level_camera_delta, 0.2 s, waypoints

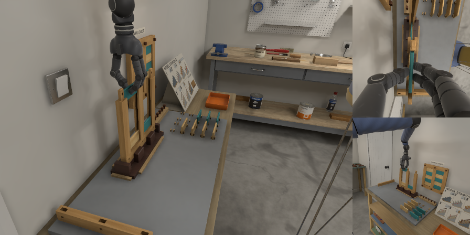R -154 293 783, 4 100 0, 96 -3 -29, 4, tips 0 -14 177, 15 12 178, -15 12 178. Base. Camera 637, 2 46 89, 100 -4 0

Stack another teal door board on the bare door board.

R502552500507500522496t500506497i500493496m500494498 B500500500
